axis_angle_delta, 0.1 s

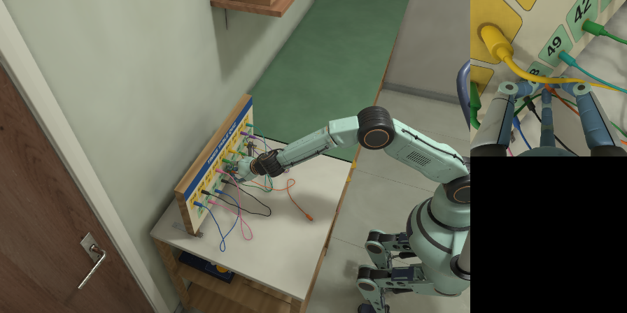R 731 149 92, 73 -15 -67, -68 -15 -71, 10, tips 0 -15 145, 11 2 145, -12 3 145. Base. Camera 259 963 1198, 33 -59 -73, -90 -43 -6

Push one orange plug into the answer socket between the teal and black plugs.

position: 0.1 0.0 0.0; rotation: -0.14 -0.98 -0.11 0.1; gripper: 0.0; index: -1.5 -0.2 -0.7; middle: 1.5 -0.3 -0.7
base: 0.0 0.0 0.0
